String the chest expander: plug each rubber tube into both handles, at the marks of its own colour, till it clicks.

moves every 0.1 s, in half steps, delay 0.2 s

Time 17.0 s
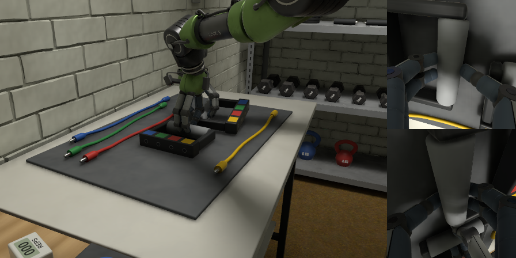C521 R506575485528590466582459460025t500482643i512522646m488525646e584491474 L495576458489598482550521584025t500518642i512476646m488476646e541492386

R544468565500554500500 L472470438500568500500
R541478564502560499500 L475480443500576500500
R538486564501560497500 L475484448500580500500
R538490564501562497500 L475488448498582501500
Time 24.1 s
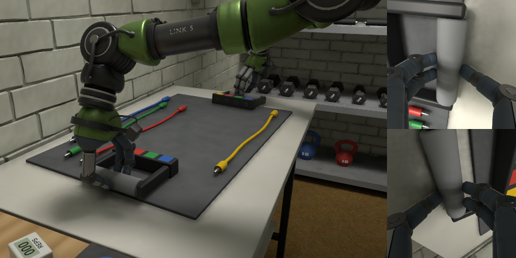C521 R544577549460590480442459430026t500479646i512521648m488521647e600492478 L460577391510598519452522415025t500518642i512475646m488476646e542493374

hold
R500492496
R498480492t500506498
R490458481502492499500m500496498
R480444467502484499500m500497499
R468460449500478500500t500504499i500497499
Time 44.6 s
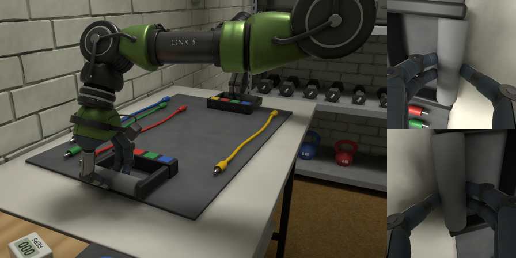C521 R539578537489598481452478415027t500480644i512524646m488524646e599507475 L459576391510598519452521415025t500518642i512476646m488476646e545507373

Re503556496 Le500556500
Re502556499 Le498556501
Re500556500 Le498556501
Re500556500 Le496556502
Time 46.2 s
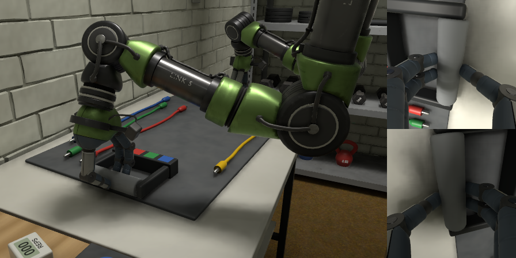C521 R538577537489598481452478415027t500480644i512524646m488524646e598541476 L460576391510598519452521415025t500518642i512476646m488476646e543541374

Re492530506 Le486530503
Re492526506 Le488526504
hold
Re496516505 Le492516502
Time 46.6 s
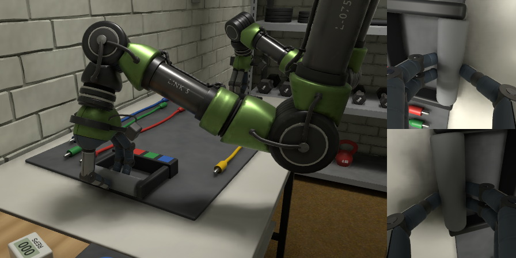C521 R539577537489598481452478415027t500480644i512524646m488524646e596548477 L460576391510598519452522415025t500518642i512476646m488476646e541548375

R502502499 L502500499
hold
hold
hold
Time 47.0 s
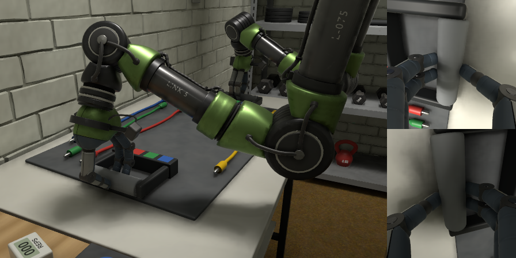C521 R539577537489598481452478415027t500480644i512524646m488524646e595550478 L460576391510598519452521415025t500518642i512476646m488476646e540551375

hold
hold
hold
hold
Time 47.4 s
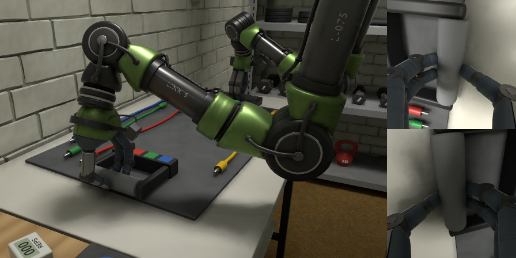C521 R539578537489598481452478415027t500480644i512524646m488524646e595551478 L460576391510598519452522415025t500518642i512476646m488476646e539551375

R501500497t500520492i500480493m500479493 L503498501t500481492i500519494m500519493
Rt500502500i500498500m500498500 L504494503t500498500i500502500m500502500
R501498497t500499500i500501500m500501500 L504480503t500501500i500499500m500499500
Rt500498500i500503500m500503500 L500464500t500502500i500497500m500497500
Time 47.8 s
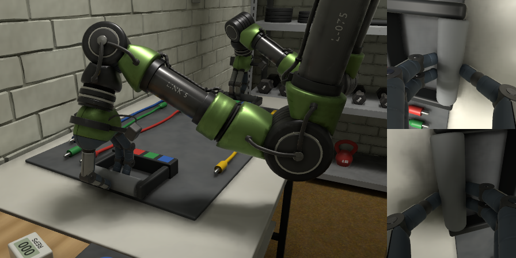C521 R539577537489598481452478415027t500480644i512524646m488524646e595551478 L460576391510598519452522415025t500518642i512476646m488476646e539551375

R502500499498500505500t500497500i500503500m500503500 L498444496500502504500t500503500i500497500m500496500
R500500500497502511500t500492500i500507500m500507500 L500430500500506509500t500506501i500495500m500495500
R501500502494504519500t500488500i500509500m500508500 L509422534497522515500t500508502
R502500504491506525500t500490501i500506500m500506500 L521424575495538516500t500508502i500497500
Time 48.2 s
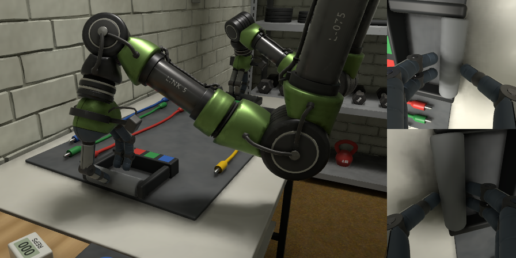C521 R538577536489598481452478415033t500477645i512527646m488527647e595551478 L460572391510598519452521415030t500521643i512473647m488473646e538551375

R503500505491506530500 L530442617493550513500t500506502
R501500506489506531500 L538464645495554507500t500504501m500499500
R501500506493504524500 L540484657494556501500
R500500504493504517500 L543496663494554497500t500502500
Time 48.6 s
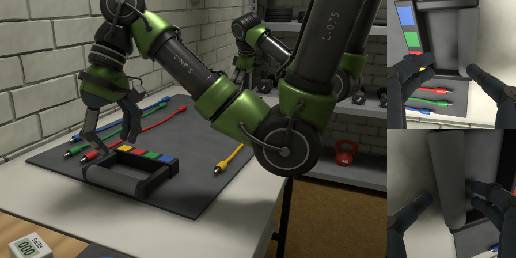C521 R538577537477595477453469417051t500466645i512533646m488533647e598551477 L462560400505599515437515424042t500529645i512470647m488470647e536550378

R499500503 L541502664493554495500
L542504665493552495500
R500500500499500503500 L542506665495554498500
L544506665496556502500
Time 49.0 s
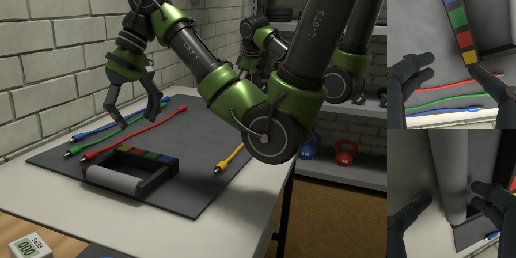C521 R538578538466590474455460420052t500465646i512533646m488533647e600551476 L468558426509599509417512446045t500532645i512470647m488469647e534549386

L546508664498558505500
L546508664501558506500
L546510664501558506500
L543512663502558508500
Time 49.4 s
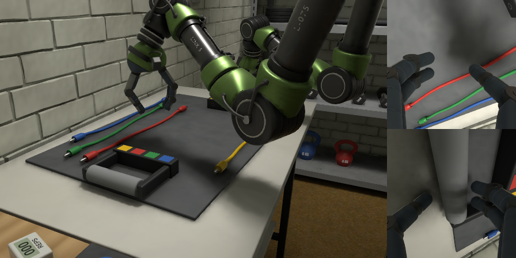C521 R537578538465590474455460420051t500465646i512533646m488533647e600551476 L475559453510599502404510473045t500532645i512470647m488469647e532546398

Rt500499500 L543512663502558508500
L543514663504560507500
L543514663504560507500
L542518656506558506500
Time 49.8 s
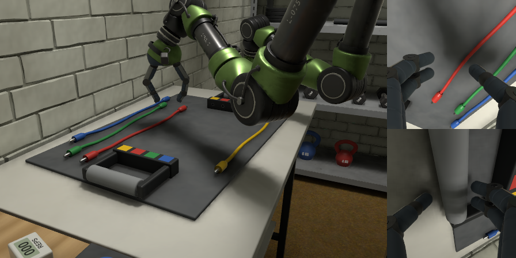C521 R537578538465590474455460420051t500466645i512533646m488533647e600551476 L482561479506600498400506506045t500532645i512470647m488469647e532542410

L535520635506548506500
Rt500498500 L527520603506538506500
R501498497 L515516562505524504500
L506508528
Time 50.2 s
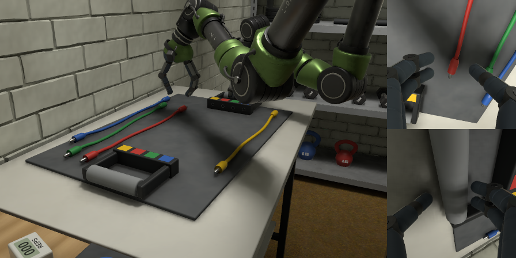C521 R537578538465590474455460420051t500466645i512533646m488533647e600551476 L489564505502600498407503537045t500532645i512470647m488469647e533535423

hold
Rt500498500 L500500500
hold
hold
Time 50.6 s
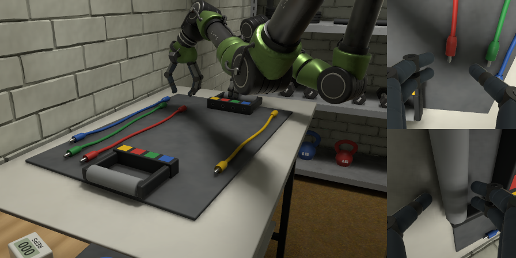C521 R537578538465590474456459420052t500465645i512533646m488533647e600551476 L491566513500600499412500547045t500532645i512470647m488469647e533532426

Rt500501500i500499500m500499500 L498522488500502500500t500495500i500505500m500505500
Rt500511498i500491499m500491499 L496544480500504500500
Rt500526492i500480495m500480495 L493566474i500505500m500505500
Rt500539483i500469490m500468489 L494570476502504499500t500495500i500505500m500505500
Rt500495502i500503501m500503501 L496556484t500495500i500505500m500505500
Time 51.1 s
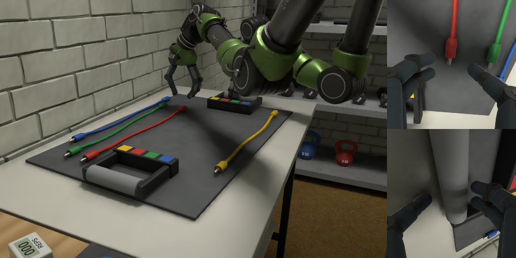C521 R538578538465590474456459420049t500466645i512532646m488532647e600551476 L490569512500600500412500548040t500529645i512472647m488472647e534534425

Rt500489504m500507502 L499536489t500495500i500505500m500505500
Rt500487505i500508502m500509502 L500518496t500495500i500505500m500505500
Rt500492502i500505501m500506501 Lt500495500i500505500m500505500
Rt500499500i500501500m500501500 Lt500495500i500505500m500505500
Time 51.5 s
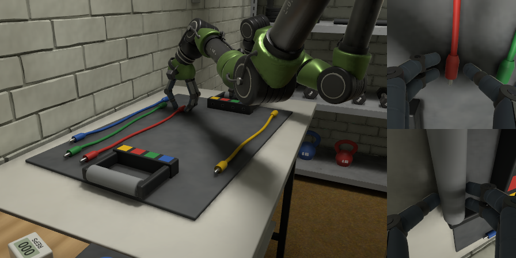C521 R538578538465590474456459420039t500472645i512528646m488528646e600551476 L490579509500600500413500549027t500523645i512478647m488478646e534536420

L503504496t500495500i500505500m500505500
Lt500495500i500505500m500505500
Rt500501500i500499500 L504506495t500494500i500505500m500505500
Rm500499500 Li500505500m500505500
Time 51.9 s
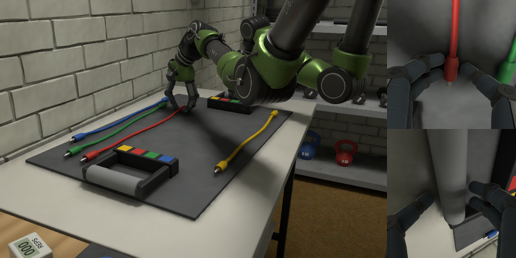C521 R537578538465590474456459420046t500468646i512531647m488531647e600551476 L489579510500600501413500549020t500520646i512483647m488483647e534536420

L504508495t500493499i500505500m500505500
Lt500497499i500505500m500505500
L504508495t500490496i500506498m500505498
L504496495t500474488i500517492m500516492
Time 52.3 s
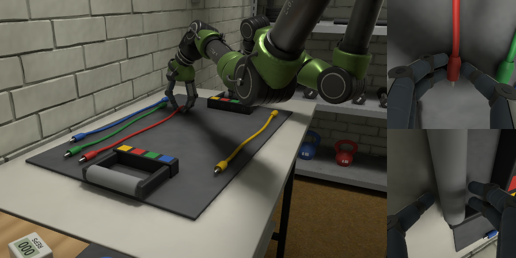C521 R537578538465590474456459420044t500469646i512530647m488530647e600551476 L489579510500600501413499549014t500520647i512488647m488488647e534537420

L504480495t500461476i500527484m500526484
L511446492498502496500t500460473i500530482m500530482
L523418488497504495500t500462475i500531481
L551422477494504494500m500531482
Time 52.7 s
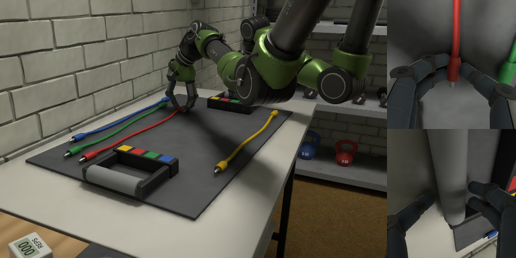C521 R538578538465590474456459420044t500469646i512530647m488530647e600551476 L490579509500600500413500549010t500516645i512489647m488489646e534537420

L579446470494504494500t500464477
R500498496 L600484463494504494500
R499498494500502500500 L606514462494504494500
L595538470494504494500
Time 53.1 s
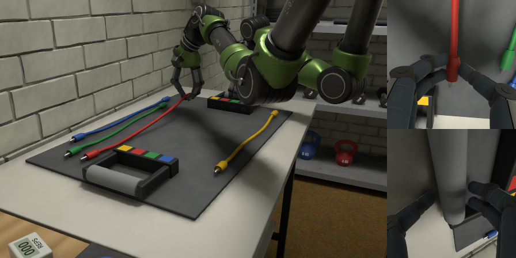C521 R537578538465590474456459420044t500469646i512530647m488530647e600551476 L496567507503600498414503551009t500515644i512489647m488489646e536537420

L577552479494504494500
L551554489
L532548497
L515532499
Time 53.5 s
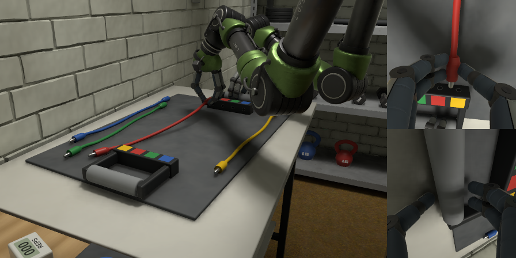C521 R537578537465590474455459421044t500469646i512530647m488530647e600551476 L512572502506600496415507552009t500515644i512489647m488489646e542541415

hold
L502504499502500499500i500532480m500532481
L501500497
hold
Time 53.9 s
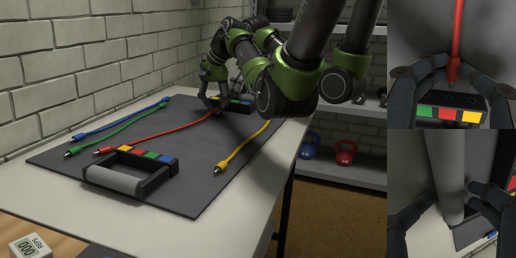C521 R537578538465590474455459421044t500469646i512530647m488530647e600551476 L516578502507600495416509553009t500515644i512489647m488489646e544542413

hold
hold
R505498502t500504500i500496500m500496500 L507496505500494500500
R511498503t500505500i500495500m500495500 L514492513498490501500
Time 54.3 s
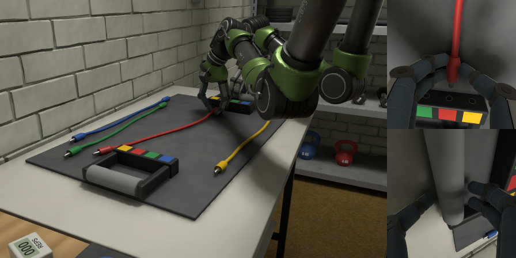C521 R537578538465590474455459421044t500469646i512530647m488530647e600551476 L516578502507600495416509553009t500515644i512489647m488489646e544542413

Rt500505500i500495500m500495500 L516492517498490501500
Rt500505500i500495500m500495500 L512494514
R502500499t500505500i500499500m500499500 L512498514
Rt500505500i500501500m500501500 L514498518t500464478
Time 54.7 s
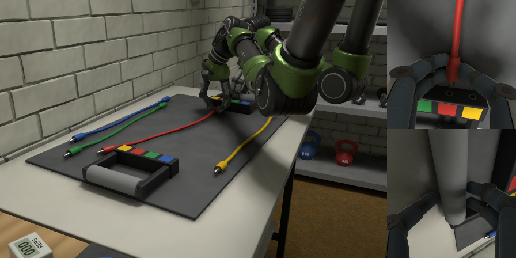C521 R538578538465590474455459421035t500474646i512527647m488526647e600551476 L517577504507600495413509549009t500515644i512489647m488489646e544541415

R501502497504500498500t500501500i500499500m500499500 L517498523
R500502496t500515494i500486496m500486496 L516498526
R496502488504500498500t500529485i500473490m500473490 L515498524
R491500482t500539476i500466485m500466485 L516498526
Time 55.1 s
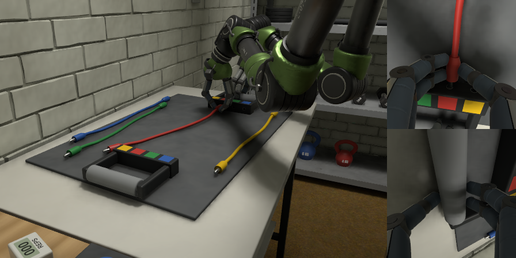C521 R538578538465590475455460420032t500477646i512526647m488526647e600551476 L519577507507600494413509549009t500515644i512489647m488489646e544540418

R488500477i500470487m500470487 L517500527502504499500
R486500473500500500500 L516500526t500465479i500533479m500532480
R487500471 L518498525504500500500t500463475i500531481m500531482
R487502471 L518498522504492500500
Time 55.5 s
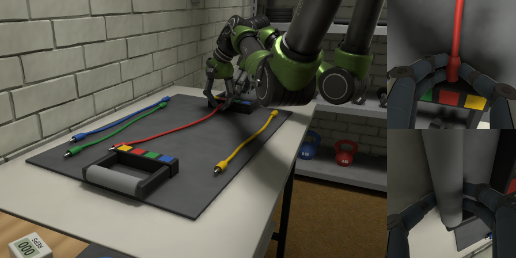C521 R538578538466591477454462420027t500475645i512518645m488518645e601551475 L521577510507600493413509549009t500515644i512489647m488489646e545538421

R488504473t500545476 L518498522504496500500
L516498521504504498500
L515498519504504498500
R491502478 L512498514
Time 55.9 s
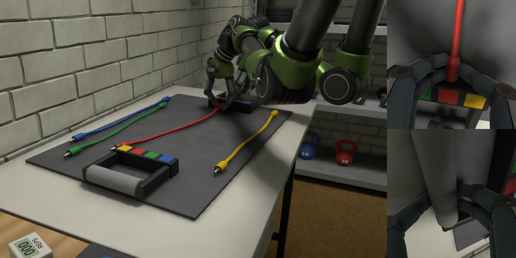C521 R537578537466592479453464420027t500468645i512512644m488512644e601552474 L521577511507600494413509548009t500514643i512488647m488488646e545537422

R494500485 L506500503
R499500494 L500500491
R504500498 L494500485
R505502502 L492498481
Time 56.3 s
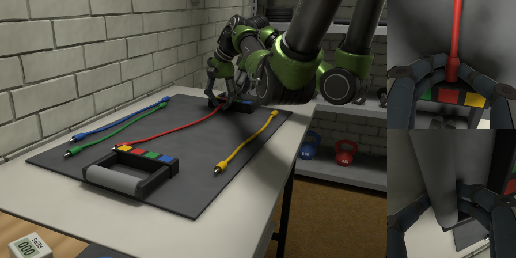C521 R537578537466592478453464419027t500469645i512512643m488512644e601552474 L521577511507600494414509550009t500514643i512488647m488487646e545537422

Rt500544478i500476488m500475488 L492498484500496500500
Rt500540479i500471485m500471485
hold
hold
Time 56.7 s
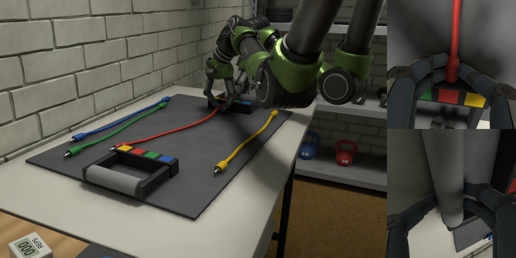C521 R538578537465591476454461420027t500477644i512520645m488520645e601552474 L521577509507600495414509549009t500514643i512488647m488487646e545539419

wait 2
Lt500480491i500517493m500517493
Lt500501500i500501500m500501500
Lt500502500i500499500m500499500
Lt500502500i500498500m500498500
Lt500503499i500497499m500497499
Rt500537480 Lt500505500i500492499m500493499
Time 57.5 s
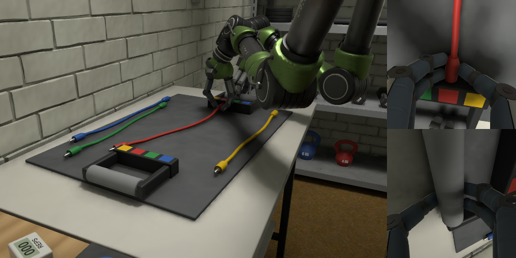C521 R538578537465590476454461420026t500477644i512520645m488520645e601552475 L520577509507600495413509549013t500516644i512486647m488486647e545539419

Lt500507501i500493499
Lt500504502i500495500
L502500499500502500500t500501501m500498500
L504502498498504501500t500499501
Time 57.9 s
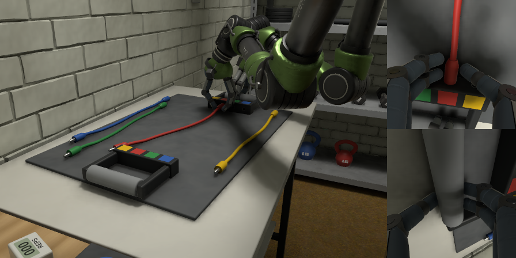C521 R538578537465591476454461420026t500477644i512520645m488520645e601552475 L520577508507600495413509548023t500521644i512480646m488480646e544539419

L504502498498506501500
hold
hold
hold
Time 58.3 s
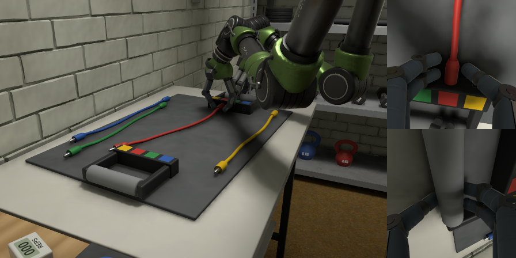C521 R538578537465591476454461420026t500477644i512520645m488520645e601552475 L520578508507600494414509550026t500522645i512478647m488478646e545539419

L502498499t500496500i500504500m500503500
Li500505500m500504500
L500498500t500496500i500505500m500504500
Rt500537481i500468484m500468484 Lt500496500i500505500m500504500
Lt500495500i500505500m500504500
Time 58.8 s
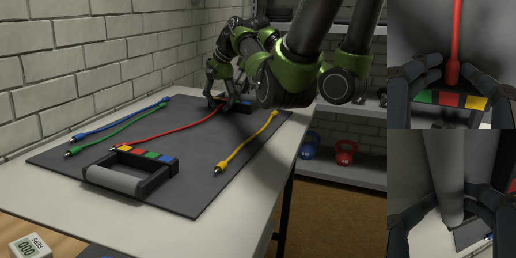C521 R538578537465591476454461420026t500477644i512520645m488520645e601552475 L520578508507600494414509551021t500519645i512481647m488480646e545539419

L502500499t500498500i500505500m500504500
Lt500501500i500502500m500504500
Li500500499m500505500
L502498499t500490496i500507497m500505498
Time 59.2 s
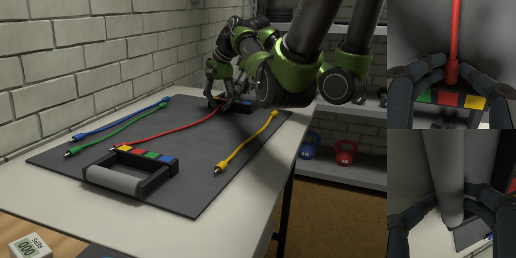C521 R538578537465591476454461420026t500476644i512520645m488520645e601552475 L520578509507600494414509551014t500517646i512485647m488485646e545539420

Lt500474488i500519492m500515493
Lt500463477i500529485m500526486
R501498497 Lt500462474i500531483m500529484
R497498490 L506496506i500532483
R492498484 L511494512500502500500t500464476m500530483
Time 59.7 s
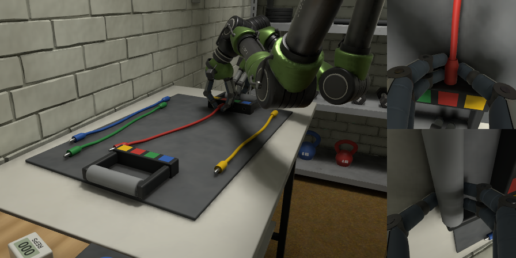C521 R538578537465591476454461420026t500476644i512520645m488520645e601552475 L520578509507600494414509551010t500514644i512487646m488487646e545538420

R488498477 L515496519501506502500
R485498472 L518498525503508501500i500532482
R485500472t500543477i500476489m500475489 L518496525504500500500
R485500472 L519494524504490498500
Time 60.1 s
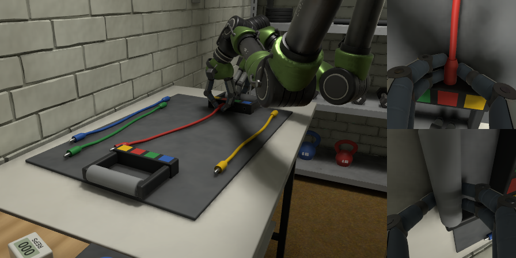C521 R538578537466591477454462420026t500473645i512517644m488517644e601552474 L521578510506600492415509551009t500513644i512486646m488487646e545538421

L518494522504494498500
L517496523504504498500
R502498499500500500500 L499500498500502500500
hold
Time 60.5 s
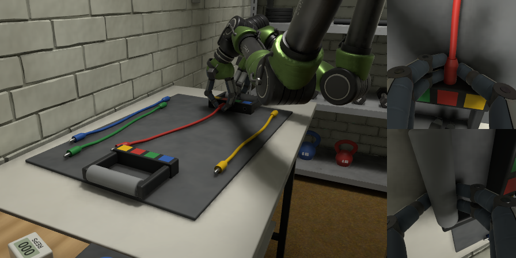C521 R537578536466592479453464420027t500468645i512511643m488512643e601552474 L521578510506599492414509550009t500513644i512486646m488486646e545537422

hold
Ri500478488m500477488 L502498499
hold
Rt500543477i500475487m500474487 L503498501
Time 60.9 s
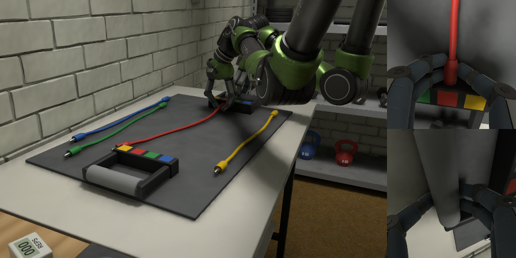C521 R538578537467592480452465419027t500472645i512515644m488516644e601552474 L521578510506599491414510551009t500513644i512487646m488487646e545537422

R496498493
hold
R497498495t500524492i500486495m500486495 Lt500480490i500517493m500516493
R499498498t500500501i500499500m500499500 L503496501t500499500i500501500m500501500
R503490501t500499500i500501500m500501500 L503488501t500501500i500499500m500499500
R506476503t500498500i500503500m500503500 L503476501t500503500i500498500m500498500
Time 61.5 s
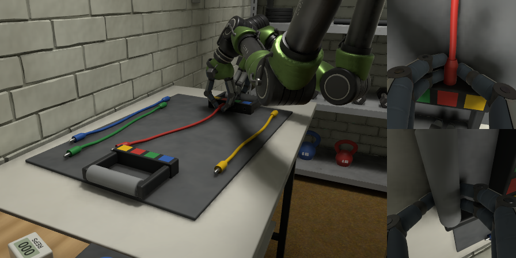C521 R538578537467592479453465419027t500472645i512516644m488516644e601552474 L521578510506599491414510551010t500513644i512486646m488486646e545537421

R509456504t500498499i500504500m500504500 L498458496t500503500i500497500m500497500
R514436504t500496500i500511501m500510501 L493436488500498500500t500508500i500491500m500492500
R500424487502494499500t500495499i500511501m500511501 L478426458501488497500t500517501i500483500m500482500
R472418456505482497500t500498500i500509501m500509501 L453428416501470493500t500516501i500484500
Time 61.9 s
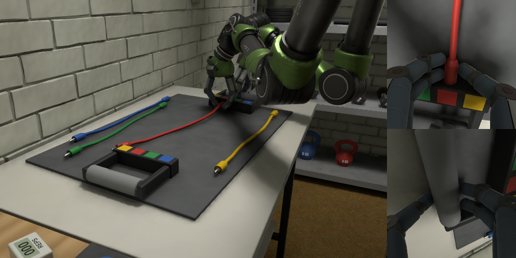C521 R538575537466592479453464420033t500468645i512519645m488519645e600552475 L521575510506599492414509551016t500517644i512484647m488484646e545537422

R440430421509468495500t500502500i500505501m500506501 L433442377503452489500
R414450394512460493500i500503501 L419460355502442487500m500495500
R401470378512456493500 L415476344504440486500t500502500
R396484372512454493500 L414488342504438486500
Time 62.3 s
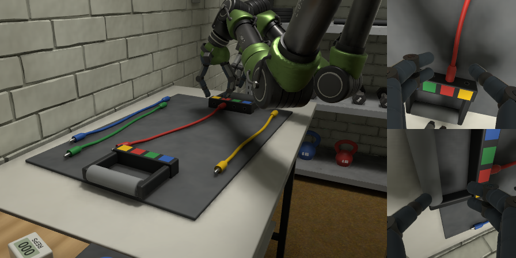C521 R535563533469593479458467415047t500465645i512529646m488529646e597551477 L515564500510599494409511539048t500533645i512468647m488468647e542539418

R396494372511454494500 L416494341504438486500t500501500
R394498373510454493500 L416498341504438486500
R394498373509456491500 L416500341507438487500
R393500371508458489500 L413504340508438489500
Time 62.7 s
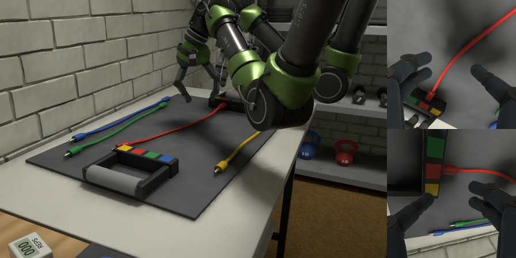C521 R519559513479595479480475405046t500468645i512530647m488530646e591550476 L501561476518598502402518507051t500535645i512466647m488466647e538545404

R393500371508458489500 L413506340509438491500
R393502371509458491500 L415506339510440493500
R394502373511456494500 L418508340511440494500
R396504372512456496500 L419508342511438494500
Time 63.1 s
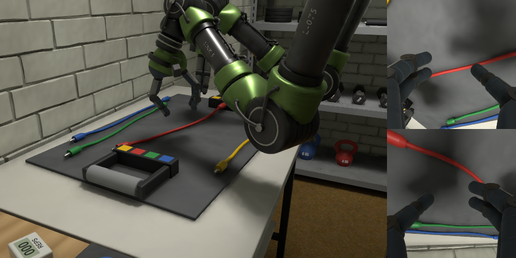C521 R502560493490597480502480402046t500468645i512530647m488530646e580548473 L487561451523596514407525475051t500535645i512466647m488466647e537549390

R396504372512456498500 L417510343512438493500
R396506372512456498500 L417512343512438493500
R396506372512456501500 L418514344512438496500
R397508374512456501500 L419516343512438498500
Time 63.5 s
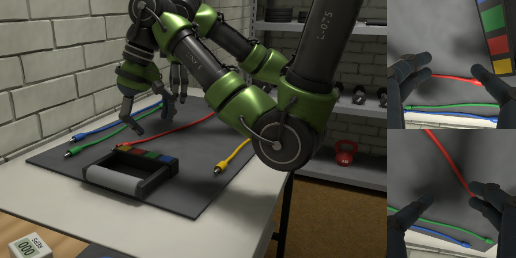C521 R482561470499599486529487405046t500468645i512530647m488530646e563541464 L472563422519594530424533444051t500535645i512466647m488466647e538551379

R399510373513456502500 L427518358512444501500
R400512374513456502500 L440520382510452502500
R408514386511458503500 L460518420505466502500
R424516407509466504500 L479510457
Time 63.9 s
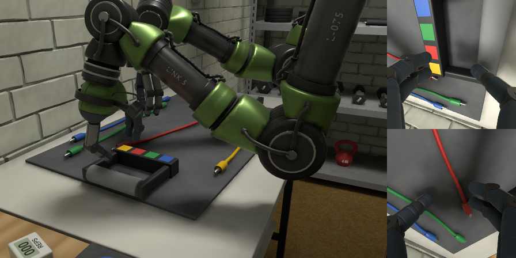C521 R467562451502600492548492413046t500468645i512530647m488530646e554535457 L460565401510591540444539426051t500535645i512466647m488466647e537551375

R448514437505476504500 L493504483
R473510467
hold
R499500498499498503500
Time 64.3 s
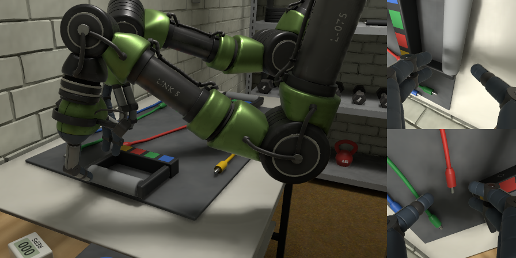C521 R453565434502600499566498425046t500468645i512530647m488530646e544525447 L454567390504590544456541420051t500535645i512466647m488466647e536551373

hold
hold
hold
hold
